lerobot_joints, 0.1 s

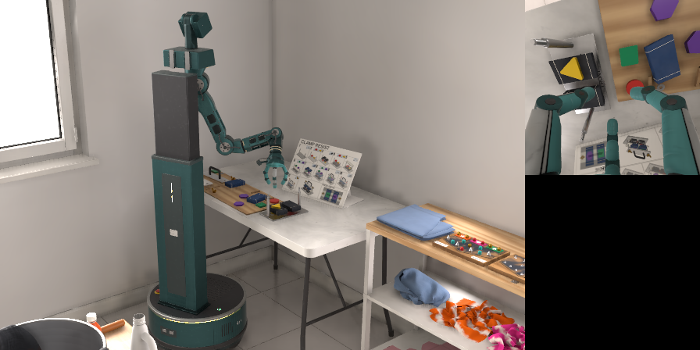R joints 60 16 93 -42 -108 -98, 207 -364 137, 0 -1 -100, 91 40 0, 61, tips 0 -39 152, 34 19 152, -34 20 153. Torso joints 743. Base. Camera -2678 -1930 1288, 82 47 -32, 49 -87 0
{"j1.pos": 60.1, "j2.pos": 15.7, "j3.pos": 92.8, "j4.pos": -42.5, "j5.pos": -107.7, "j6.pos": -97.5, "grip.pos": 41, "thumb_x.pos": 0.0, "thumb_y.pos": -38.7, "thumb_z.pos": 152.4, "index_x.pos": 33.7, "index_y.pos": 19.5, "index_z.pos": 152.5, "middle_x.pos": -33.8, "middle_y.pos": 19.5, "middle_z.pos": 152.8, "t1.pos": 742.6, "forward.pos": 0.0, "left.pos": 0.0, "turn_left.pos": 0.0}

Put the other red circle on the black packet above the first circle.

{"j1.pos": 55.8, "j2.pos": 13.0, "j3.pos": 92.1, "j4.pos": -41.1, "j5.pos": -101.9, "j6.pos": -99.1, "grip.pos": 42, "thumb_x.pos": 0.0, "thumb_y.pos": -38.8, "thumb_z.pos": 152.4, "index_x.pos": 33.9, "index_y.pos": 19.4, "index_z.pos": 152.4, "middle_x.pos": -34.0, "middle_y.pos": 19.4, "middle_z.pos": 152.8, "t1.pos": 742.6, "forward.pos": 0.0, "left.pos": 0.0, "turn_left.pos": 0.0}
